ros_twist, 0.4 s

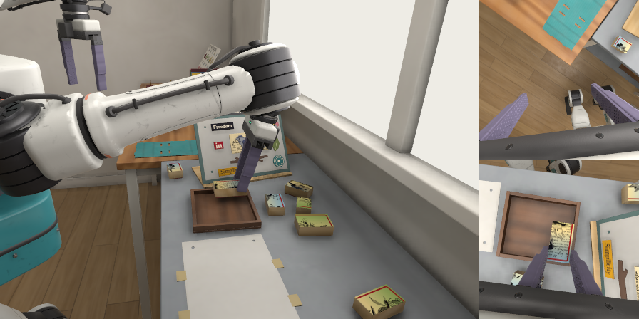R 502 -256 50, -19 19 -96, 72 70 0, 43. L 427 227 244, 0 0 -100, 0 -100 0, 128. Base. Camera -113 -662 422, 77 51 -39, 56 -82 3

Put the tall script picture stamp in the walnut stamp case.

right_twist: {linear: {x: 0.011, y: 0.000, z: -0.019}, angular: {x: 0.00, y: 0.00, z: 0.00}}
right_gripper: {position: 0.033}
left_twist: {linear: {x: 0.000, y: 0.000, z: 0.000}, angular: {x: 0.00, y: 0.00, z: 0.00}}
left_gripper: {position: 0.128}
cmd_vel: {linear: {x: 0.000, y: 0.000}, angular: {z: 0.000}}
